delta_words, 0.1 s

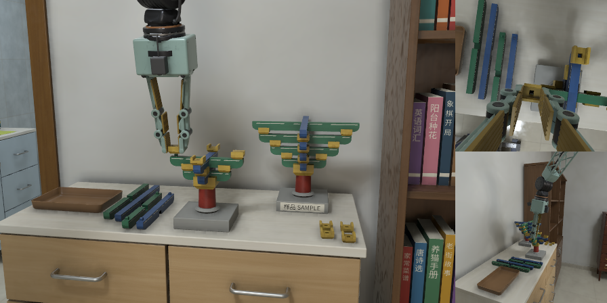R -126 185 1067, 4 98 17, 98 0 -20, 27. Camera 378, 0 19 98, 100 1 0

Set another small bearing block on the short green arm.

R down 5 close 27
